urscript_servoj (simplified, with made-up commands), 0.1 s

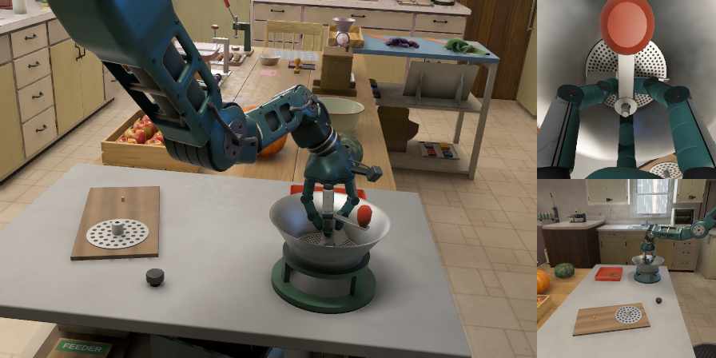R joints -15 34 58 -32 -62 -135, 611 79 929, 1 -9 -100, -92 40 -4, 18, tips 0 -18 152, 14 8 153, -15 8 152. Torso joints 813. Base. Camera -171 -489 1430, 67 63 -40, 70 -72 5
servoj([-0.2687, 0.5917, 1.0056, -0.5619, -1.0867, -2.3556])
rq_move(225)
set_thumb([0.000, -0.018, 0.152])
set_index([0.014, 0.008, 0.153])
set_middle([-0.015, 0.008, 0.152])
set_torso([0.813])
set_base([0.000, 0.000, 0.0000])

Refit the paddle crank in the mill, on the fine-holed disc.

servoj([-0.2693, 0.5915, 1.0136, -0.5613, -1.0946, -2.3603])
rq_move(222)
set_thumb([0.000, -0.019, 0.151])
set_index([0.015, 0.009, 0.152])
set_middle([-0.016, 0.009, 0.151])
set_base([0.000, 0.000, 0.0005])
